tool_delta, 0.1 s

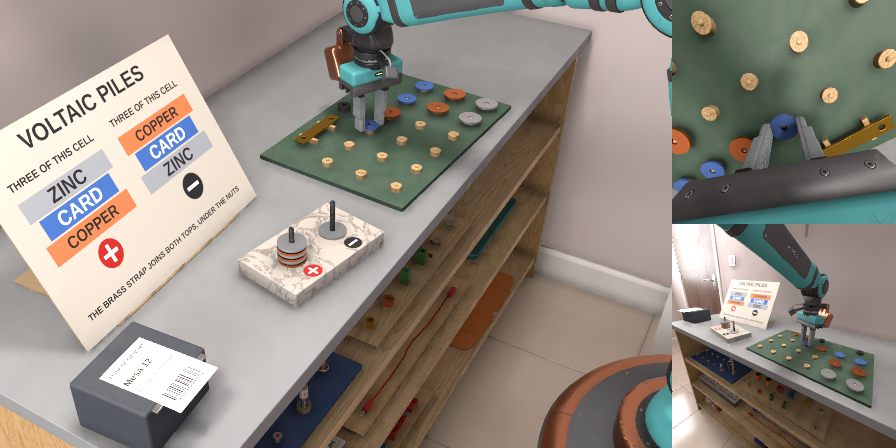R 70 741 1345, 0 100 0, -83 0 -55, 34. Camera 775, 0 59 81, 100 -1 0

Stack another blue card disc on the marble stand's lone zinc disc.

R508507459500500500466
